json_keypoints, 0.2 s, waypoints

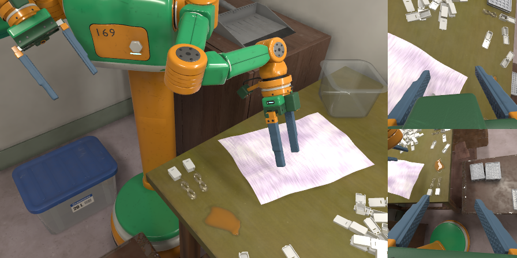R 291 -50 994, 31 60 -73, 66 -70 -29, 80. L 273 404 833, 47 29 -83, 83 -46 30, 80. Camera 806 262 1370, -73 -10 -67, -14 99 1
{"right": {"points": [253.4, -122.3, 1082.1, 258.3, -15.0, 1008.9, 323.9, -84.6, 979.6]}, "left": {"points": [217.5, 369.2, 932.8, 315.0, 381.4, 847.7, 231.6, 427.5, 817.5]}}

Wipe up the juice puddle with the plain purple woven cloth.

{"right": {"points": [253.2, -122.3, 1082.1, 258.2, -15.0, 1008.9, 323.8, -84.6, 979.6]}, "left": {"points": [209.3, 367.8, 911.5, 305.3, 372.2, 824.0, 232.2, 437.5, 804.2]}}
